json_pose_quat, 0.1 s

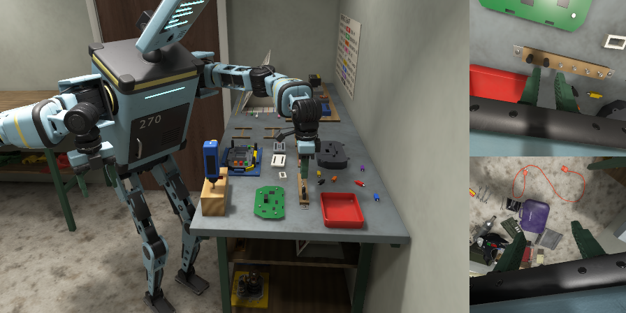R 352 -376 144, 1 0 -100, 17 99 0, 70. L 675 151 92, 0 0 -100, -65 76 0, 23. Base. Camera 1246 -681 650, -66 61 -44, 70 72 -4
{"right": {"position": [0.352, -0.376, 0.144], "rotation": [0.003, 0.085, 0.996, 0.002], "gripper": 0.070}, "left": {"position": [0.675, 0.151, 0.092], "rotation": [0.002, -0.343, 0.939, 0.000], "gripper": 0.023}, "base": [0.000, 0.000, 0.000]}

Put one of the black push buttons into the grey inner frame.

{"left": {"position": [0.675, 0.151, 0.083]}}
